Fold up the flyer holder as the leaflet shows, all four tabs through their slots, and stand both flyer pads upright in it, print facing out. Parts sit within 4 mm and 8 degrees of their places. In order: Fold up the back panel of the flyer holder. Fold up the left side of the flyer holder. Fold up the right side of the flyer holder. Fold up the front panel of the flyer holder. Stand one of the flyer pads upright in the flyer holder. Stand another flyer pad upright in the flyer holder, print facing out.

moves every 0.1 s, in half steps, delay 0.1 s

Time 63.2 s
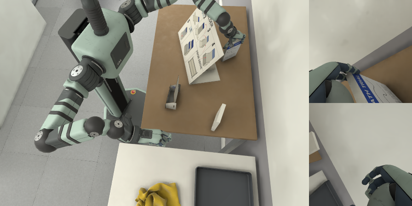C566 R494700298542588479590457501028t513512591i513568591m505537562r492534555e385683298 L601745449499600503406500465081t513522597i518409602m504400599r489403598e528667474

Lt500487505i499508503m500511504r500503501
Lt500483505i499510505m500517507r500503501
Lm500518506
Lt499485504r501502501
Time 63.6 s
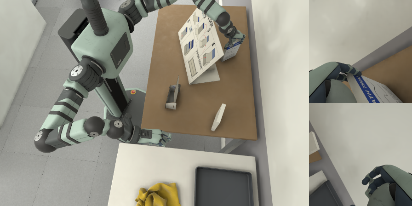C566 R494700298542588479590457501028t513512591i513568591m505537562r492534555e385683298 L601744449499600503406500465081t513514601i518417605m503401600r489405599e528667474

Li499503500m501520504r501502501
Lt498485503i499501500r502503501
Lr502503501
hold
Lt497487502m501519504
hold
L500498503
L500490503t496488502m501521504r502502501
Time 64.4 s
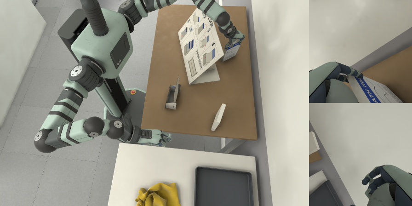C566 R494700298542588479590457501028t513512591i513568591m505537562r492534555e385683298 L600744449499600503406500465081t514512602i518421607m503400601r489408600e528667474

L500472503
L498452501
L495432491498506501500m502520504r502503501e491476502
L494418481500514500500
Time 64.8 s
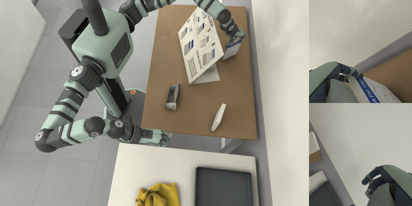C566 R494700298542588479590457501028t513512591i513568591m505537562r492534555e385683298 L601739449499600502406500465081t513512602i518421607m503400602r489408600e527664474

L494416468500522500500
L492418454500530500500r501509503
L492420448497534500500
L492420446497538500500
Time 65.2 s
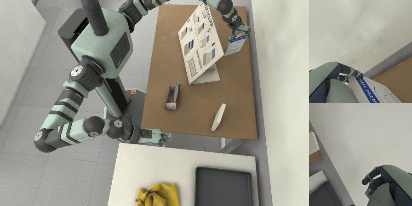C566 R494700298542588479590457501028t513512591i513568591m505537562r492534555e385683298 L600722443499600503402499480081t512512602i518421607m504399602r490411601e524656474

L492420446499538498500i499502500m501521504r501500500
L492420446499538498500r500497499
L491420444500538500500
L491422444500538500500
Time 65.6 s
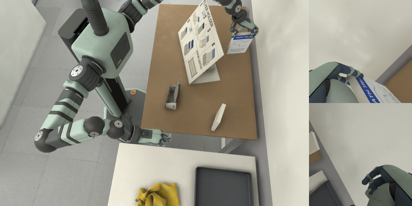C566 R494700298542588479590457501028t513512591i513568591m505537562r492534555e385683298 L599706431500600501400500508081t512511602i518422607m503399601r490416603e520649472

L490426440499538498500r501500500
L490436434499536498500
L488456423499534498500
L487476410499532498500
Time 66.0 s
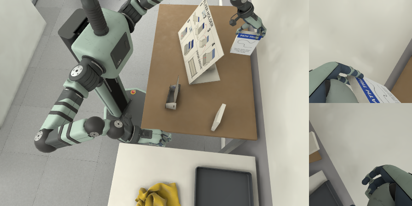C566 R494700298542588479590457501028t513512591i513568591m505537562r492534555e385683298 L597690417501600501407500536081t512511602i518422607m503399602r489415603e517644464

L483488405499530498500
L473496409500532500500t499489502
L455498430500534500500
L436498458499534498500e499492523
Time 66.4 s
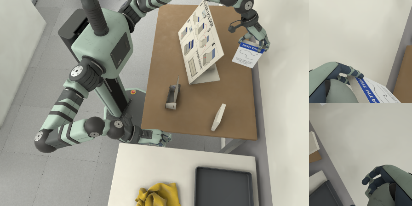C566 R494700297542588479590457501028t513512591i513568591m505537562r492534555e385683298 L594687397501600501418501557081t512511602i518422607m503399602r489415603e517645450

L419494483499536498500m501522504e499486557
L407496497499536498500
L401498499499538498500
L401498496500538500500
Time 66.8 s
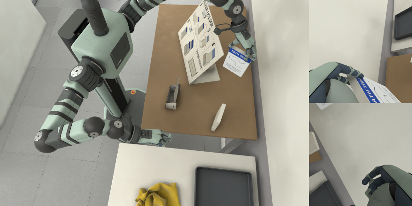C566 R494700298542588479590457501028t513512591i513568591m505537562r492534555e385683298 L578687390503600500436502577081t513512602i518422607m503400602r489415603e516642461

L403496495500538500500
L404498494502538499500
L403498495502538499500
L401498496500538500500
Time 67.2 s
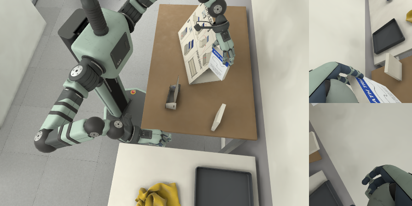C566 R494700298542588480590457501028t513512591i513568591m505537562r492534555e385683298 L557687388504600500460502592081t513512602i518422607m503400602r489415603e513640472

L402496498500538500500
L402498498500538500500e498502515
L403498495502538499500t498490502i498500500m502523505r500499500e498502510
L403498495502538499500
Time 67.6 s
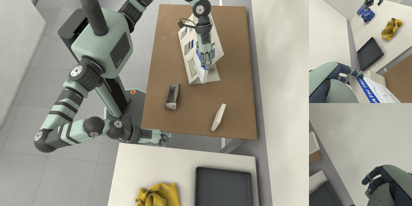C566 R494700298542588479590457501028t513512591i513568591m505537562r492534555e385683298 L536687387505600499488502599081t513512602i518422607m503400602r489415603e511639478

L404496497502536499500
L404498497500536500500
L407504497501536502500
L418512498503532500500
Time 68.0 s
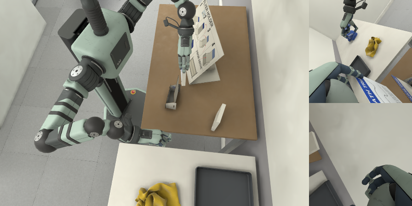C566 R494700298542588480590457501028t513512591i513568591m505537562r492534555e385683298 L515687386506600498516501599081t513512602i518422607m503400602r489414603e510638480

L441532499502522499500
L465554499500514500500
L486574502e529530488
L495584504500502500500
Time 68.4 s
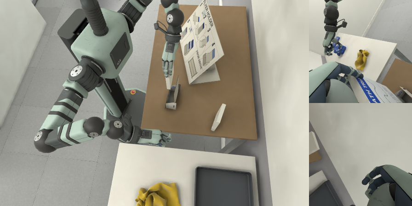C566 R493700298542588480590457501028t513512591i513568591m505537562r492534555e386683298 L501695384506600499533499594081t513512602i518422607m503400602r489414603e511639477

L500584506
L498576504
L497556503
L497534503
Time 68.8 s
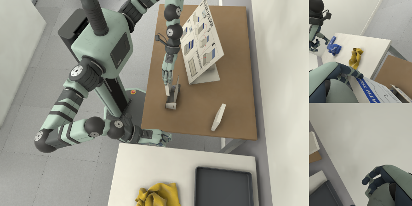C566 R494700298542588479590457501028t513512591i513568591m505537562r492534555e385683298 L501713385506600499534499594081t513512602i518422607m503400602r489414603e517646475

L498516504
hold
hold
L500496503
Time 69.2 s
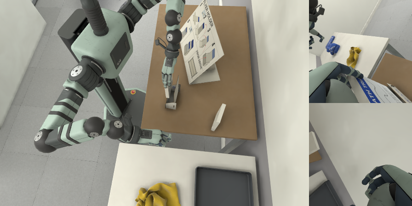C566 R494700298542588480590457501028t513512591i513568591m505537562r492534555e385683298 L501718385506600499534499594081t513512602i518422607m503400602r489414603e519648473

hold
hold
L500496503
hold
hold
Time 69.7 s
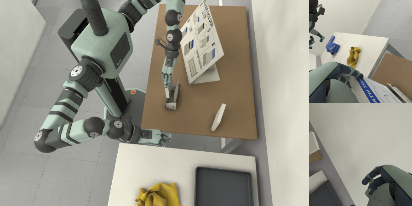C566 R494700298542588479590457501028t513512591i513568591m505537562r492534555e385683298 L501717385506600499534499594081t513512602i518422607m503400602r489414603e519648473

Lr501499499
hold
L500500503499502498500
L501502502
L502508499496502498500r501501500
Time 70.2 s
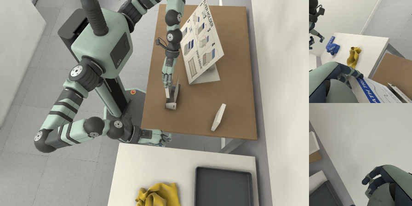C566 R494700298542588479590457501028t513512591i513568591m505537562r492534555e385683298 L501718385506600498535499594081t513512602i518422607m503400602r489414602e519648474

L502514496493504498500
L502520499493504498500
L500526500496504498500
L500530500
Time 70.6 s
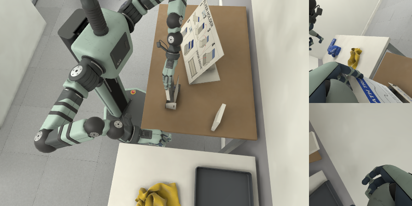C566 R494700298542588480590457501028t513512591i513568591m505537562r492534555e385683298 L502721383507600494537503593081t513512602i518422607m503400603r489415602e520650473

L498532501
L500532503e513524491
L503532503
L507534502
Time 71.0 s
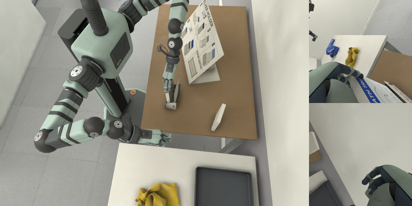C566 R494700298542588480590457501028t513512591i513568591m505537562r492534555e385683298 L502729383507600494538503593081t513512602i518422607m503400603r489415602e523654471

L508536501
L513536499499500498500
L513534499
L511532501
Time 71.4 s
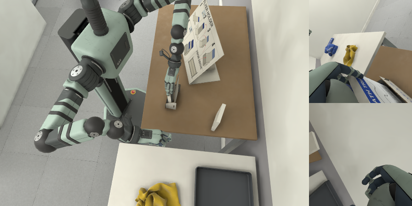C566 R494700298542588479590457501028t513512591i513568591m505537562r492534555e385683298 L505737382508599494538503593081t513512602i518422607m503400603r489415602e525659470

L507524499
L504520502
L500516503
L500510503
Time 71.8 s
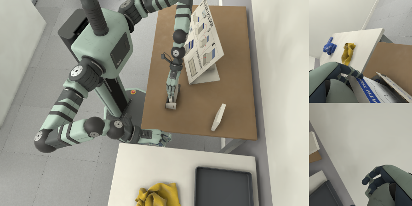C566 R494700298542588480590457501028t513512591i513568591m505537562r492534555e385683298 L507743382508599494538503593081t513512602i518422607m503400603r489415602e527663468

L498506504m502524504
L498508504
hold
hold
L500508503t498492502i499500500m501517504
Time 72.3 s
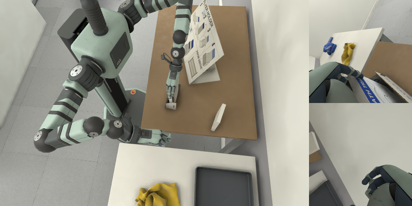C566 R493700298542588479590457501028t513512591i513568591m505537562r492534555e385683298 L506743382508599493537503593081t513512602i518422607m503400603r489415602e527663467

Lt499497501m500506502r500501500
Lt500501500i500499500m500499500r500499500
hold
Lt500500499i500499500m501500499r500498500
Lt500500499i500499500m500500499
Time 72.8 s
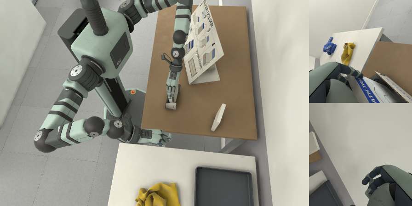C566 R494700298542588479590457501028t513512591i513568591m505537562r492534555e385683298 L506744382508599493537503593081t513515601i518421607m503398602r489414602e527663467

Lt498502498i500497499m500498497r501496500
Lt500507496i499488495m500496495r501490496
Lt501512492i499478488m500496494r502485492
Lt498513490i499472483m500495494r502481488
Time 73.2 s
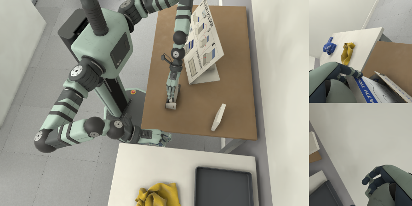C566 R494700298542588480590457501028t513512591i513568591m505537562r492534555e385683298 L506744382508599493537503593081t512519598i518416606m503395598r489408601e527664467

Lt500510491i499473476m500494493r502481486
Lt501506494i499480478m500495495r501482483
Li500494494r500493494
Li501502505m500499500r499501500
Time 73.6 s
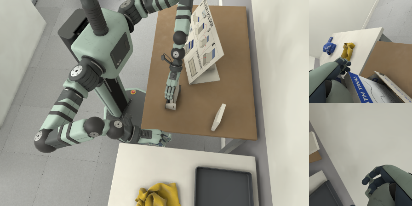C566 R494700298542588479590457501028t513512591i513568591m505537562r492534555e385683298 L506744382508599493537503593081t512531589i517385581m503389591r491385584e527664467

Li501506509r499504505
Lr499503503
Lm500501500
Lr500501501
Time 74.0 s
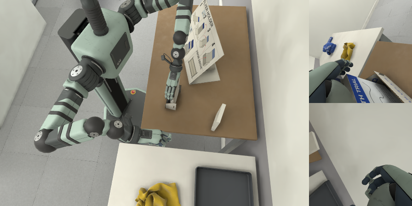C566 R494700298542588479590457501028t513512591i513568591m505537562r492534555e385683298 L506744382508599493538503593081t513531588i518390589m503389591r490388587e527664467

hold
hold
hold
hold
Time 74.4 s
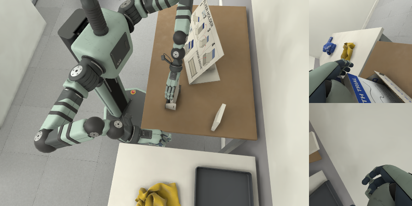C566 R494700298542588479590457501028t513512591i513568591m505537562r492534555e385683298 L506744382508599493537503593081t513531588i518390589m503390591r490389588e527664467

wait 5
L498494501
L498488501
L496476498
L496464495
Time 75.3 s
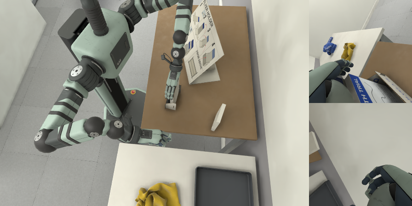C566 R494700298542588479590457501028t513512591i513568591m505537562r492534555e385683298 L506743382508599494537503593081t513531588i518390589m503390591r490389588e527663467

L497448500e488476505
L500432506e485468519
L499420514e480464528
L496416522e476462537
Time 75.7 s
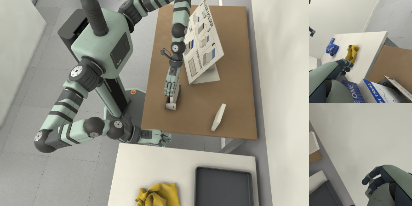C566 R494700297542588480590457501028t513512591i513568591m505537562r492534555e385683298 L506731381508599494538503593081t513531588i518390589m503390591r490389588e525657470

L489416533e475466544
L486418539
L486424542
L485432540
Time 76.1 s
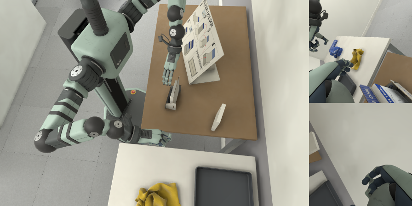C566 R494700298542588480590457501028t513512591i513568591m505537562r492534555e385683298 L504713388508599493538503593081t513531588i518390589m503390591r490389588e519650479

L487448530
L493466519
L498484510
hold
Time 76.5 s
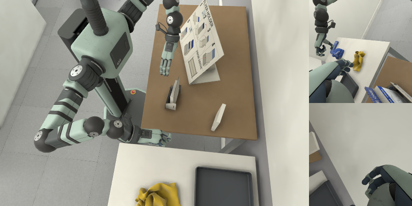C566 R494700298542588479590457501028t513512591i513568591m505537562r492534555e385683298 L502703393509599494538503593081t513531588i518390589m503390591r490389588e514646487

hold
L497500503
B500500499
B501498491
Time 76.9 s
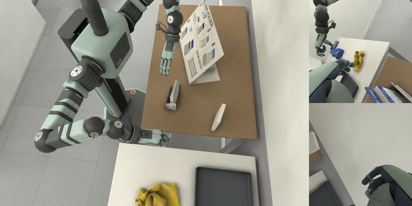C566 R494700298542588480590457501028t513512591i513568591m505537562r492534555e386683298 L502703394508599494538503593081t513531588i518390589m503390591r490389588e514646488

B503494475
B505489458
B506485445
B506483437
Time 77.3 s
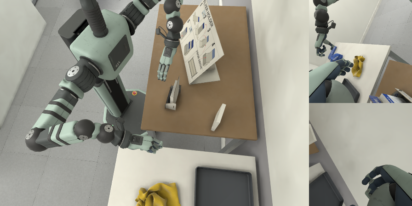C566 R482699289540588475590457493028t513512591i513568591m505537562r492534555e377683298 L499703384508599493546503589081t513531588i518390589m503390591r490389588e518646478

B507483433
B507484437
B506486445
B504489457
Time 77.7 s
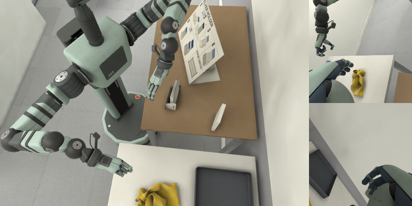C566 R453700270535588469587457476028t513512591i513568591m505537562r492534555e353683300 L488703360506599492562502578081t513531588i518390589m503390591r490389588e525646450

B502493473
hold
hold
hold
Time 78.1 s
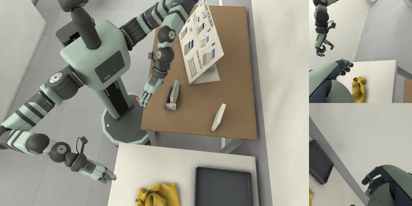C566 R443700265533588466585457470028t513512591i513568591m505537562r492534555e341683303 L483703353506599491567502574081t513531588i518390589m503390591r490389588e527646438

hold
hold
hold
hold
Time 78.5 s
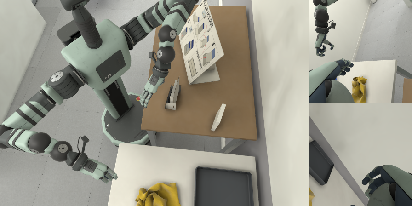C566 R443700266533588466585457471028t513512591i513568591m505537562r492534555e342683303 L484703353506599491567503574081t513531588i518390589m503390591r490389588e527646438

hold
hold
L514502504
L531508499500498500500
